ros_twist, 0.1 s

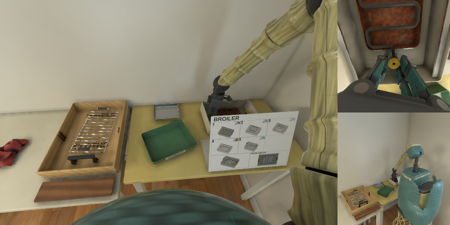R 737 -323 79, -1 0 -100, -94 34 1, 26. Base. Head -4 47. Camera 130 -5 763, 68 -5 -73, -7 -100 0

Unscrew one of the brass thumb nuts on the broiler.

twist: {linear: {x: 0.001, y: -0.009, z: -0.003}, angular: {x: 0.00, y: -0.02, z: 1.82}}
gripper: {position: 0.017}
cmd_vel: {linear: {x: 0.000, y: 0.000}, angular: {z: 0.00}}
head: {pan: 0.00, tilt: 0.00}
